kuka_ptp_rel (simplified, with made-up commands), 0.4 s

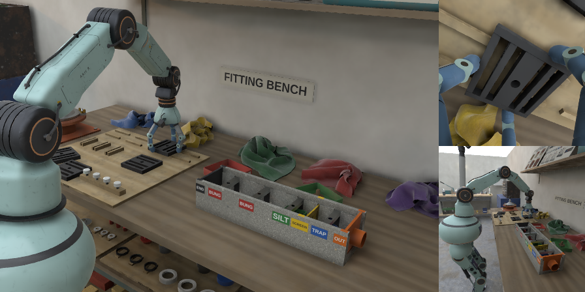R joints -14 51 72 -2 51 -74, 595 150 33, 1 0 -100, 2 100 0, 94, tips 0 -48 147, 53 23 147, -53 23 147. Torso joints 305. Base. Camera -472 -834 616, 76 54 -37, 59 -81 2

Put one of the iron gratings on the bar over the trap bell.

PTP_REL {A1 0.07, A2 -0.95, A3 0.45, A4 0.03, A5 0.46, A6 -0.10}
GRIP(78.9)
SET_thumb({thumb_x 0.0, thumb_y -2.8, thumb_z 1.4})
SET_index({index_x -2.3, index_y 3.4, index_z -1.5})
SET_middle({middle_x 3.1, middle_y 2.1, middle_z -1.6})
